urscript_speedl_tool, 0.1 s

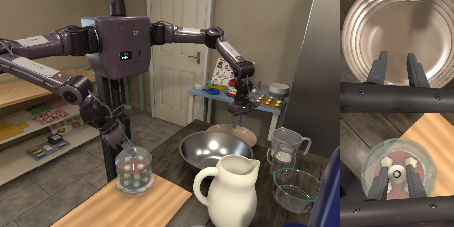R -137 460 660, 51 85 13, 24 0 -97, 26. L 342 529 980, 0 100 0, -91 0 -41, 30. Base. Camera 618, 0 43 90, 100 0 0

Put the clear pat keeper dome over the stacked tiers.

speedl(in_tool([-0.012, 0.004, 0.034, 0.00, 0.00, 0.00]), a=5) # right
rq_move(168) # right
speedl(in_tool([0.000, 0.000, 0.000, 0.00, 0.00, 0.00]), a=5) # left
rq_move(187) # left
set_base([0.000, 0.000, 0.00])
